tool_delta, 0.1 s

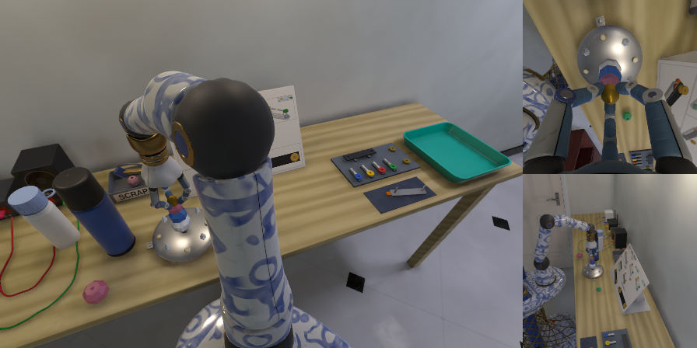R -236 523 430, 0 100 0, 39 0 92, 20, tips 0 -17 147, 16 9 146, -15 9 146. Base. Camera 1562, 0 70 71, 100 0 0

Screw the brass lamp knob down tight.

R500501499499501555486t500517491i480487487m521487487 B500500500
